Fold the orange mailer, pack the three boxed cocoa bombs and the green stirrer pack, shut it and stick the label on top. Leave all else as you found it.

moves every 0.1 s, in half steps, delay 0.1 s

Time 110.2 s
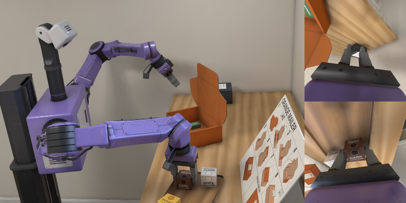C521 R513682522508597523406500534051e431616482 L518651680552584516471500596027e425614724

R500502500500500500496
hold
R500500500500500500496
hold
R500502500500500500496
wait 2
R500466500
R501432505500500500505
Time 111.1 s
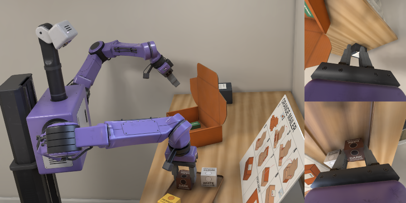C521 R513682522508597523406500534049e431616482 L518651680552584516471500596027e425614724

R510396531500506500500
R517390566500512500500
R531410606500528500500e534432568
R542440635500542500500e546432584
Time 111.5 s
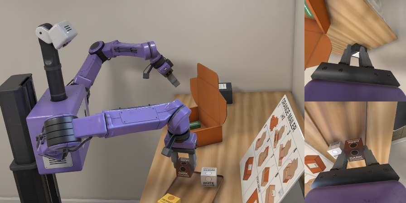C521 R515666528509597523408500538049e432606489 L518651679552584516471500596027e425614724

R548466653500552500500e555436601
R548478660501554498500e556440615
R548482660501556498500e554446626
R547484662501556498500e552456637
